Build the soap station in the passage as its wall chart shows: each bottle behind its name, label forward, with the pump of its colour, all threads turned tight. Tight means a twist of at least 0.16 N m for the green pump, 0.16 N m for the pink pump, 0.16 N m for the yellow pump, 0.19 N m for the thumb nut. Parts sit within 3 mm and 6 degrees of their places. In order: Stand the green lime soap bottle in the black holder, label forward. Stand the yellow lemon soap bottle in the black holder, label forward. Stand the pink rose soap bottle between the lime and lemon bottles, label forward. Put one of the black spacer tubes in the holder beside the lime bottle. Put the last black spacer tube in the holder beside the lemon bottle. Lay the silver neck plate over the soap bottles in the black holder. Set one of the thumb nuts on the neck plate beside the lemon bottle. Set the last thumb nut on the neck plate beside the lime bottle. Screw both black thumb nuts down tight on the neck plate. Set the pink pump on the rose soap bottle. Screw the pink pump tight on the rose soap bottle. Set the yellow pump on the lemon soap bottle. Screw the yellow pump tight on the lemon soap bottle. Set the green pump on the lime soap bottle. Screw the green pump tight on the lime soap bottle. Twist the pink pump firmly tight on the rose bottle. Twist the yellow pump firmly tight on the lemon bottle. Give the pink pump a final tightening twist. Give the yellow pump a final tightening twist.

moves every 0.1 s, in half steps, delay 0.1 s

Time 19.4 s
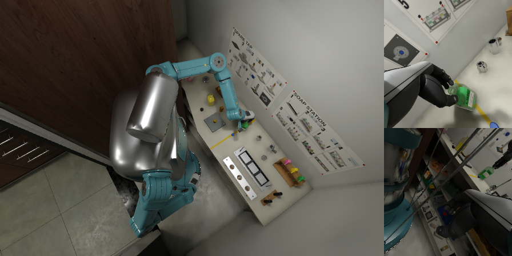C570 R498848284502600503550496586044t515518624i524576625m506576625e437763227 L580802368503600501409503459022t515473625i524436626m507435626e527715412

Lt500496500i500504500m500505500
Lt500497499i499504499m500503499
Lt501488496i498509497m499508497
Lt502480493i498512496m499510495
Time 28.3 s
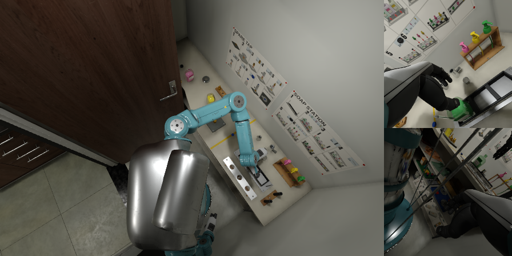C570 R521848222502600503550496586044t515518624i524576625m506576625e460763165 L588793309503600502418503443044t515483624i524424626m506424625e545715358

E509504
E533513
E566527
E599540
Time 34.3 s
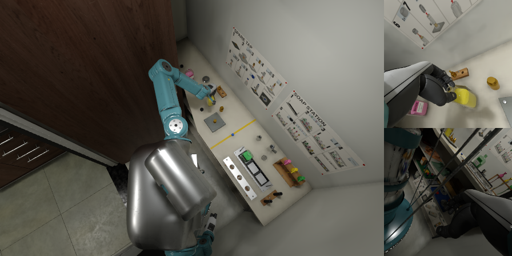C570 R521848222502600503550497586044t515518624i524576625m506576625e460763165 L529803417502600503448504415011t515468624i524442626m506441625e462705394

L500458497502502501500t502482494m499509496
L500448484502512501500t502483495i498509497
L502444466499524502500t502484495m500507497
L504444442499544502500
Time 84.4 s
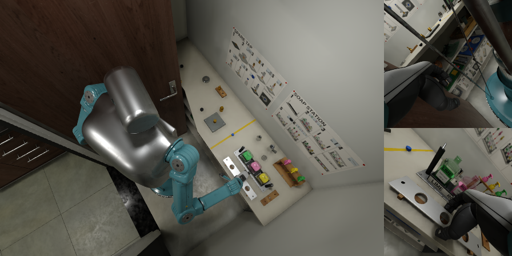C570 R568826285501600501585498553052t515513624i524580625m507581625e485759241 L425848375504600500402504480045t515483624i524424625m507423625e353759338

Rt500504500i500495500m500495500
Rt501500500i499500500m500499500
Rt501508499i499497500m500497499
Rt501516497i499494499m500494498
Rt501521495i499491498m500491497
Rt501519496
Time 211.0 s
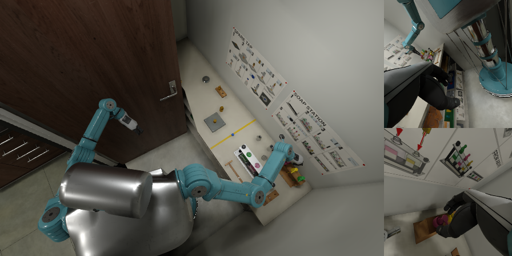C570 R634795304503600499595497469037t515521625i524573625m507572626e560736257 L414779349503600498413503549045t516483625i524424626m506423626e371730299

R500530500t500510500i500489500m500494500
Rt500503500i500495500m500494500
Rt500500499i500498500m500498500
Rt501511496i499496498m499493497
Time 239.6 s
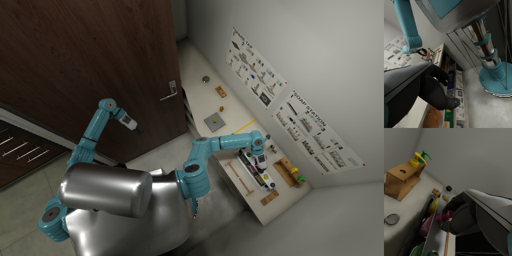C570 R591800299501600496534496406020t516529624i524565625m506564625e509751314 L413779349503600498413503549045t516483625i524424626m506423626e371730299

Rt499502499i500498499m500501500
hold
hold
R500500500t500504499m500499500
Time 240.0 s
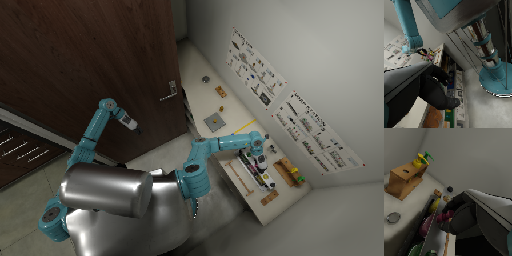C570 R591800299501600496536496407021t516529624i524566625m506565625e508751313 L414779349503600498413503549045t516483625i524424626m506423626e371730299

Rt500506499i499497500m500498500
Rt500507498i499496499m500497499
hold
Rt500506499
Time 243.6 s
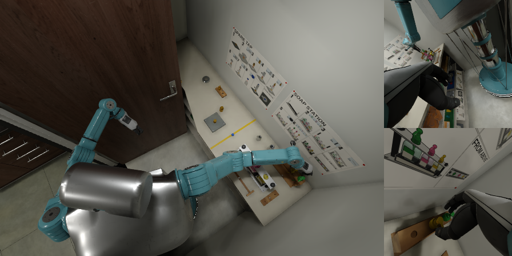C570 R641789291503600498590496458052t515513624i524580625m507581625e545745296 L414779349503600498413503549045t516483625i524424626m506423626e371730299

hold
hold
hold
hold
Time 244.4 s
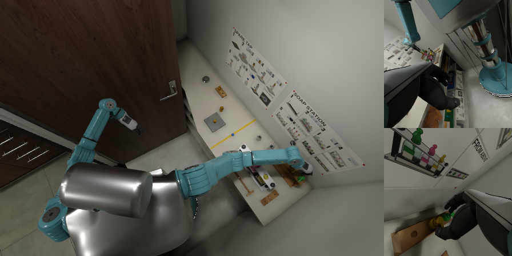C570 R641789291503600498590496458052t515513624i524580625m507581625e545745296 L414779349503600498413503549045t516483625i524424626m506423626e371730299

R501556504t500513500i500488500m500488500
R502550500t500511500i500488500m500488500
R500532500t500510500i500488500m500488500
R500510500t500504500i500498500m500499500
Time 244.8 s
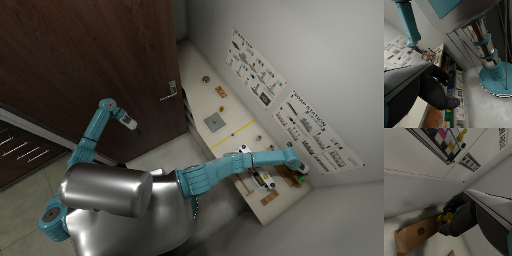C570 R642799292503600498590496457030t516525624i524569625m507569625e545746293 L414779349503600498413503549045t516483625i524424626m506423626e371730299

Rt500507498i499496499m500496498
Rt501518494i498492497m499492496
Rt503527489i498485495m499485494
Rt503527489m499485494
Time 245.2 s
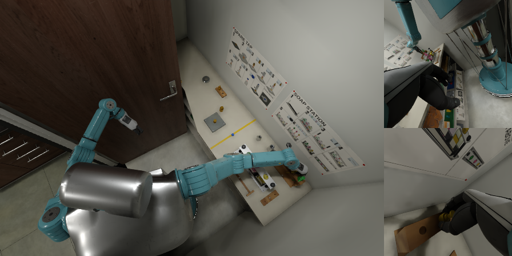C570 R641801292503600498590496457020t516530624i524564625m506565625e545746293 L414779349503600498413503549045t516483625i524424626m506423626e371730299

Rt501520493i499489497m500487496
Rt500517494i498491497m500489496
hold
R500496500
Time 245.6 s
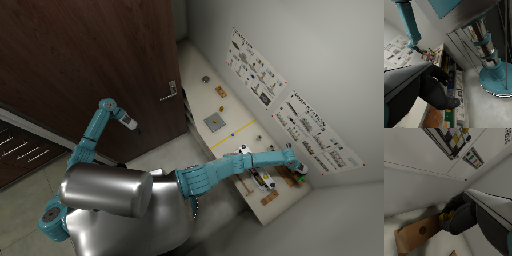C570 R642801292503600498590496458018t516531623i524563625m506565625e545746293 L414779349503600498413503549045t516483625i524424626m506423626e371730299

R500478500
R500458500
R500446500
R500440500
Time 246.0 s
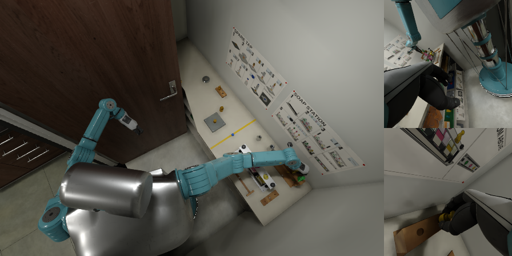C570 R642795292503600499590496458018t516531623i523563625m506565625e545746295 L414779349503600498413503549045t516483625i524424626m506423626e371730299

R500438500
R500438500
R500440500
R498444500500498502500
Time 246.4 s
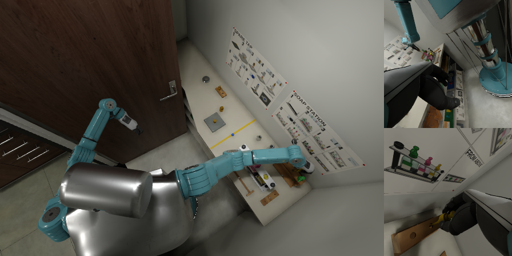C570 R641783292504600498590496458018t516531623i523563625m506565625e545745297 L414779349503600498413503549045t516483625i524424626m506423626e371730299

R478462501500490502500
R454480503500478500500
R423490501498462502500t501520493m499488495
R399492501498446502500t501523492i499489497m499487495
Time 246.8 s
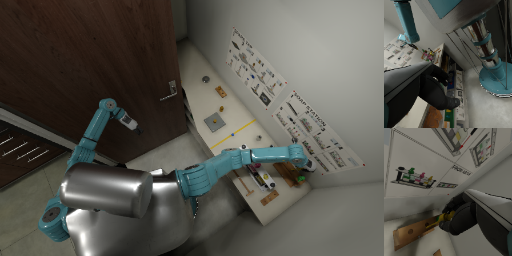C570 R635774292503600499595497468018t516531623i523563625m506564625e538749298 L414779349503600498413503549045t516483625i524424626m506423626e371730299

R389494501498436502500t502526490i498488496m500485494
R389496499499432504500t502527489i498487496m500485493
R398496497499430504500t502529489i498486496m500483493
R411498497501428504500t502528489
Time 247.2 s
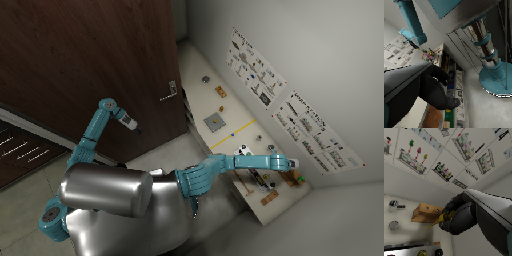C570 R614773293503600499600498509017t516531623i524562625m506564625e526757294 L414779349503600498413503549045t516483625i524424626m506423626e371730299

R421498498501428504500
R430496494501428504500t502526490i497488496m499485494
R442496493501428504500t502524491i497490496
R452498493501428504500t501522492i498491496m498486494
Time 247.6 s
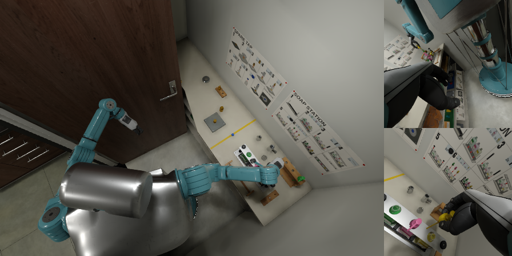C570 R596772292502600499581499558017t515531624i524561625m507564625e519763283 L414779349503600498413503549045t516483625i524424626m506423626e371730299

R463498493501428504500t501521493m499487495e525500436
R473498492501428504500i499491497e533494410
R482498489501428504500e540486393
R490498487503428504500t502522492e546474392
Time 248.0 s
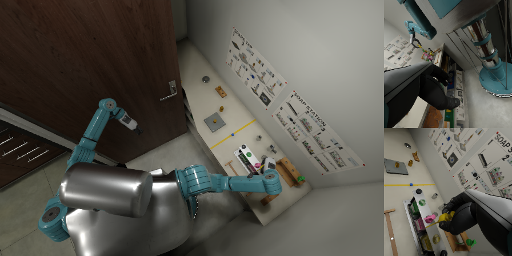C570 R588771291501600500540500592017t515530624i524562625m507564625e523763269 L414779349503600498413503549045t516483625i524424626m506423626e371730299

R498498488503428504500e554460399
R504498489503428504500e561448408
R512498488502430502500e569436419
R520498487502430502500t502523492i498490497m499486494e573426434
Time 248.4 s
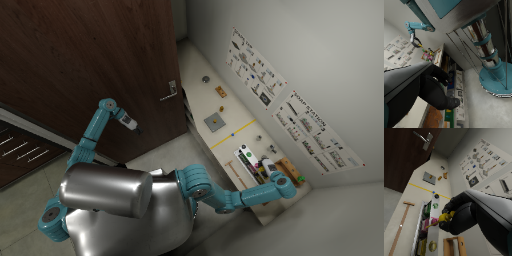C570 R587771289499600500480499598017t515530624i525562625m507564625e538751243 L414779349503600498413503549045t516483625i524424626m506423626e371730299

R528498488502430502500e578416454
R532500487502430502500e581410474
R540500486504430501500e582404496
R544500485504432499500e578412521
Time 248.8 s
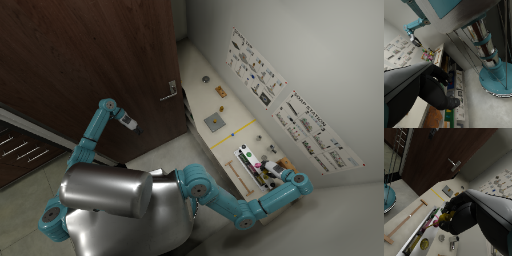C570 R592771286497600501439498579017t515530624i525561625m507564625e551737237 L414779349503600498413503549045t516483625i524424626m506423626e371730299

R541500488502444500500
R531502491502458500500
R518502495502476498500t502522493i498491497
R510502497500488498500t501515496i498494498m499490496
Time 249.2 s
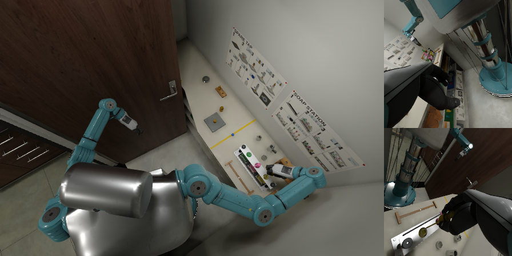C570 R600771283496600502412496547017t515530624i525561625m507564625e564723243 L414779349503600498413503549045t516483625i524424626m506423626e371730299

hold
Ri498495498
hold
hold
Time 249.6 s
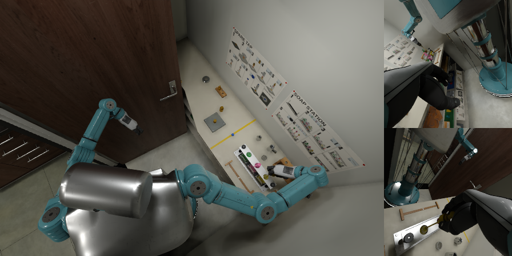C570 R601771283497600501409496542018t515529624i524562625m506564625e565722244 L414779349503600498413503549045t516483625i524424626m506423626e371730299

hold
Rt502517495i499493498
hold
hold
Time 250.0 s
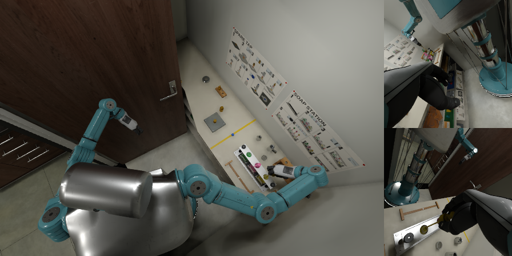C570 R601771283497600501410496542018t516530624i523562625m506564625e565722244 L414779349503600498413503549045t516483625i524424626m506423626e371730299

hold
hold
hold
hold
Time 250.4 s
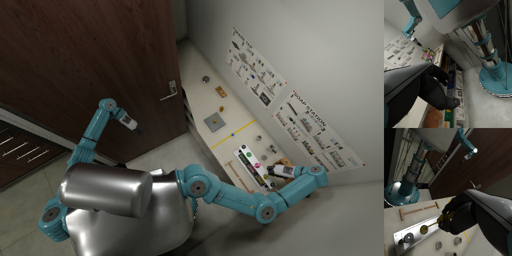C570 R601771283497600501410496543018t516530624i524562625m506564625e565722244 L414779349503600498413503549045t516483625i524424626m506423626e371730299

hold
R501504496499496496500
R501510492501492494500
R501518494501494494500
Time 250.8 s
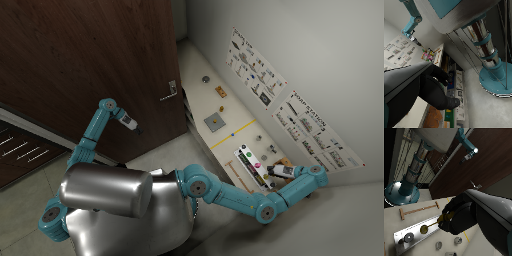C570 R601771283498600501409498541018t516530624i524562625m506564625e565722244 L414779349503600498413503549045t516483625i524424626m506423626e371730299

R500528498
R500546500
R500564500
R500574500
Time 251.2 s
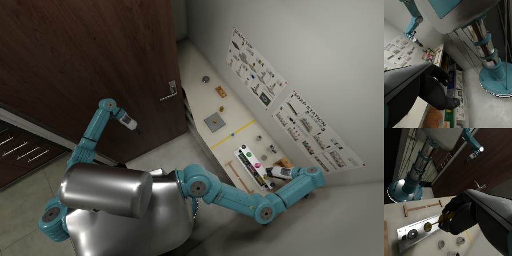C570 R601778282500600502408500539018t516530624i524562625m506564625e564724244 L414779349503600498413503549045t516483625i524424626m506423626e371730299

R500574500t501519494m499489495
R500558500t501522492i499491497m499488494
R500540500t501524491i499490497m499487494
R500526500500500500500t501521492i499492497m500488495
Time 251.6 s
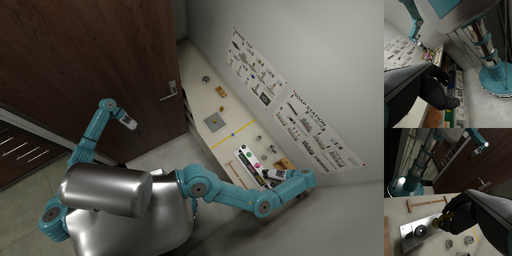C570 R601793282500600502408499539018t516530624i524562625m506564625e563728249 L414779349503600498413503549045t516483625i524424626m506423626e371730299

R500520500t500517494i499494498m500490496
Rt500517495
R500504500i498493498
Rt500518494m500489496
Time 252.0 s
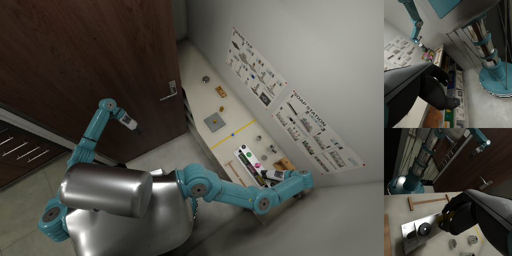C570 R601797282500600502408499539018t516530624i524562625m506564625e563729252 L414779349503600498413503549045t516483625i524424626m506423626e371730299

hold
hold
hold
hold
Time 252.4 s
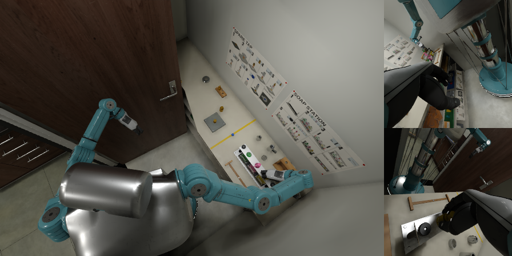C570 R601797282500600502408499539018t516530624i524562625m506564625e563729252 L414779349503600498413503549045t516483625i524424626m506423626e371730299

Ri499493498
R500504500
R500508500
R500512502t500520494
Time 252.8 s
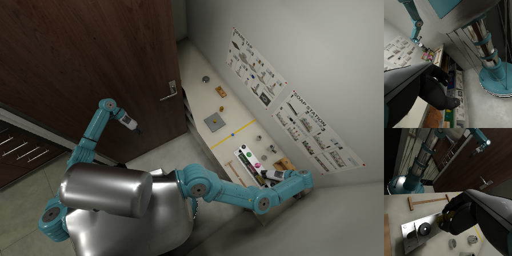C570 R601797282500600502408499539018t516530624i524562625m506564625e563729252 L414779349503600498413503549045t516483625i524424626m506423626e371730299

R502514502t501523492i499491497m500488495
R502508500t501518494i499493498m500489495
R500504500
R500500500500508500500i498494498
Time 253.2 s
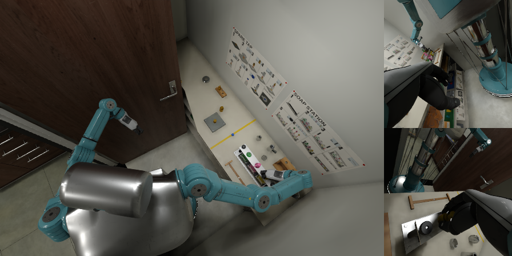C570 R602799282500600502408499539018t515530624i524562625m507564625e563730254 L414779349503600498413503549045t516483625i524424626m506423626e371730299

R500498498500522500500m499489496
R498498498500546500500
R498500500500580500500
R498500500500604498500t501519494i499493498m499488495
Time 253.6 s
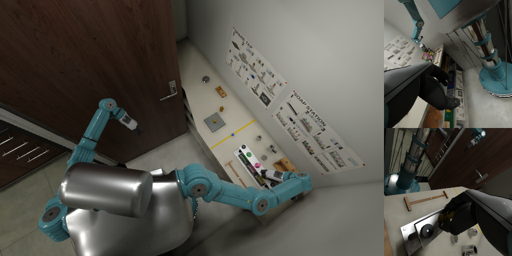C570 R601799282500600502416499555018t515530624i524562625m506564625e561732249 L414779349503600498413503549045t516483625i524424626m506423626e371730299

R498500500500614498500t502522492i499491497m499487494
R498500500500616500500t502525491i499490497m499486494
R500500502500616500500t503526491m500485494
R500500502500614500500i498490497
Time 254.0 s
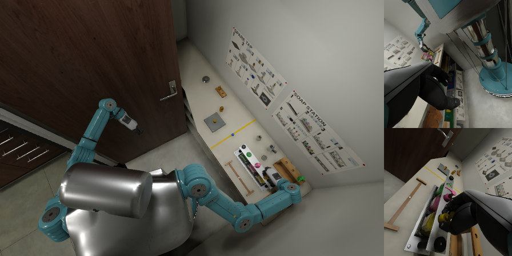C570 R601800282501600500492500600017t515530624i524561625m505564625e538745231 L414779349503600498413503549045t516483625i524424626m506423626e371730299

R500500500502614498500t502525491e405548490
R502500500502614498500t501521492i498491497m499486494
R502500502500616498500t501517494i498493498m499488495e417562553
R502500502500616500500
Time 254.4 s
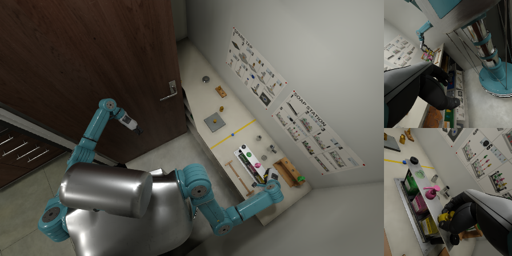C570 R601800283501600499561500579017t515531624i525562625m506564625e524752231 L414779349503600498413503549045t516483625i524424626m506423626e371730299

R502500502500614500500t501519494e441558616
R504500499498614498500
R504500499498616498500t501521493i498492497m500488495
R504500499498616500500
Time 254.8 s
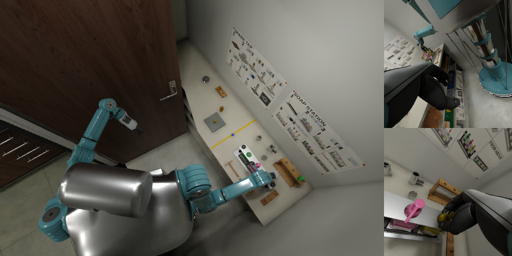C570 R601800283500600499600500507018t515530624i524562625m506564625e511764254 L414779349503600498413503549045t516483625i524424626m506423626e371730299

R504500497498614500500e522494630
R504500497498614500500
R504500497498614500500t502522492m499487494
R504500497496614501500e572456588
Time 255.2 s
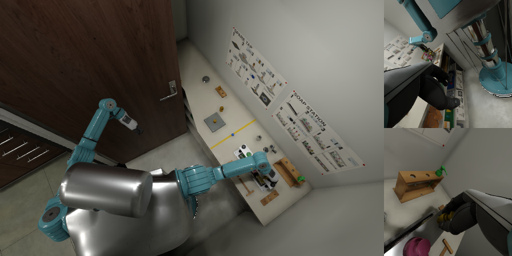C570 R602800283499600500571501429018t515530624i523562625m506564625e514764282 L414779349503600498413503549045t516483625i524424626m506423626e371730299

R503500495496614501500t502523492i499492498
R503498493498614500500
R501498494500614498500t502524491i499491497e596418560
R500498498498592498500e582424544
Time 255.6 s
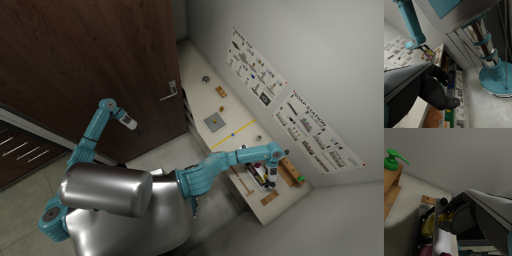C570 R602800282498600500483500401017t515530624i524561625m505564625e537748302 L414779349503600498413503549045t516483625i524424626m506423626e371730299

R500500502498546500500t502521492i499493497m500488495
R500498500t501519494i499494498m500489496
Rt501515496i499495499m500490497
R500498498500500500500t501517495m500489496
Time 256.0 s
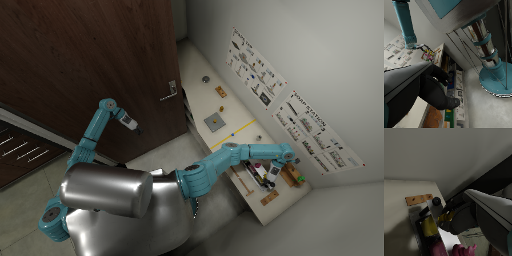C570 R602800282498600500454499411017t515530624i524561625m506564625e542743304 L414779349503600498413503549045t516483625i524424626m506423626e371730299

Rt501520494i498493498m500488495
Rt501516495i498495498m500490496
Rt501515495
Rt501513496i499496499m500491496
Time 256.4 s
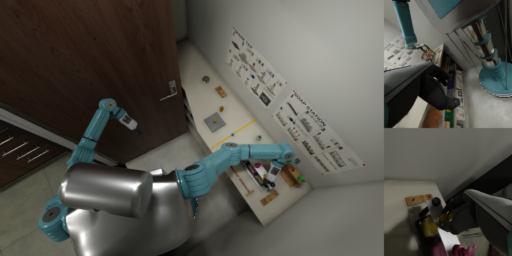C570 R602800282498600500453499412018t515530624i524562625m506564625e542743304 L414779349503600498413503549045t516483625i524424626m506423626e371730299

Rt500507498i500498499m500496498
R500498500t500501500i501500500m500500501
Rt500499500i500501500m500501500
Rt500499500i500502500m500502500
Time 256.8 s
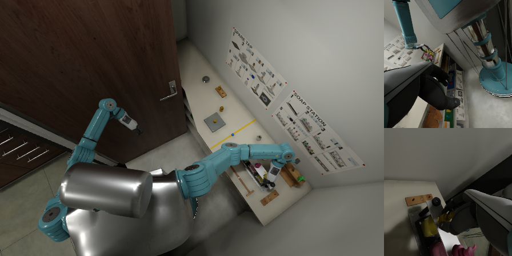C570 R602800282498600500453499411020t515528624i524563625m506565626e542743304 L414779349503600498413503549045t516483625i524424626m506423626e371730299

R498490502498500500500t500498500i499502500m500502499e498494510
R495480509494500499500t500497500i500503500m500503500e495488523
R495466509t500493500i500508500m500506500e493480531
R497452505t501495500e495474537
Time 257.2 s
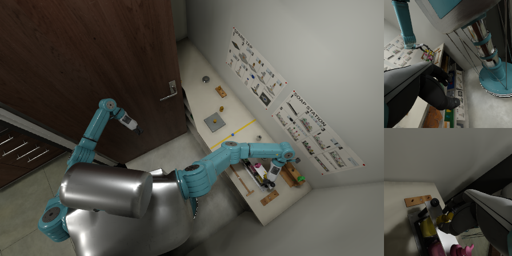C570 R602797283498600498453498412025t514526624i524565625m506567625e542741306 L414779349503600498413503549045t516483625i524424626m506423626e371730299

R500454500500492500500e492474538
R500468500498482502500e482490527
R498482500498454502500e454518519
R498494500500418500500
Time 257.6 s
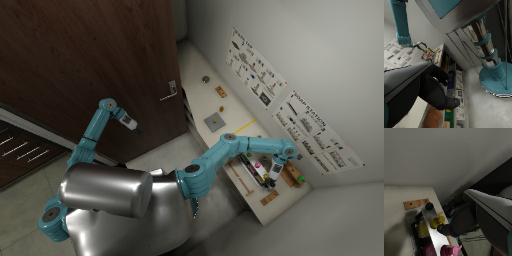C570 R601789283499600497459497409035t515522624i524572625m506572626e539737313 L414779349503600498413503549045t516483625i524424626m506423626e371730299

R498500500500394500500m501500500
R498500500500388500500
R500500500500388500500
R500500498500388500500e423554447
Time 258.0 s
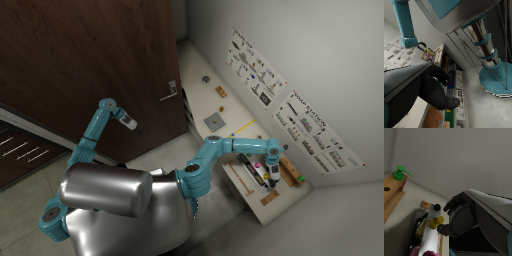C570 R601788284501600497538497407036t515521624i524572625m507572626e516751312 L413779349503600498413503549045t516483625i524424626m506423626e371730299

R500500498500390500500
R499500496500390500500e462554407
R499500496500388500500
R500500498500388500500
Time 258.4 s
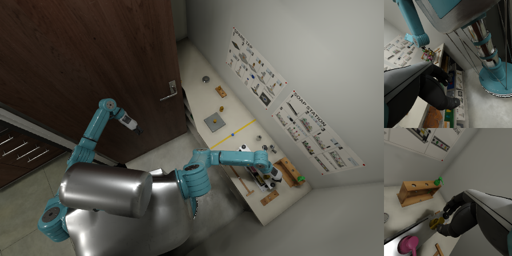C570 R601788284503600498589497455036t515521624i524572625m507572626e508759299 L414779349503600498413503549045t516483625i524424626m506423626e371730299

R500502498502388502500
R502502498502388502500
R502502498502388502500
R500500498502388502500e571482392
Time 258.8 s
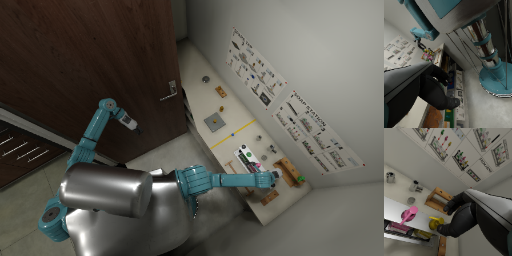C570 R601788283504600500593496536036t515521624i524572625m507572626e511766272 L414779349503600498413503549045t516483625i524424626m506423626e371730299

R500500498500388502500
R502500498500388502500
R502500498501388504500
R502498500501388504500
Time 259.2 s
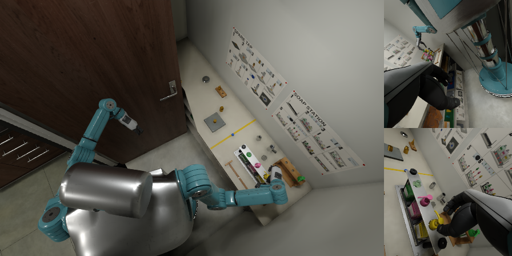C570 R601788283503600502536497593036t515521624i524572625m507572626e527760251 L414779349503600498413503549045t516483625i524424626m506423626e371730299

R502498502502388502500e608416464
R502498502502388502500e607402474
R502502500500388500500e603400501
R500508500500390500500e590410535
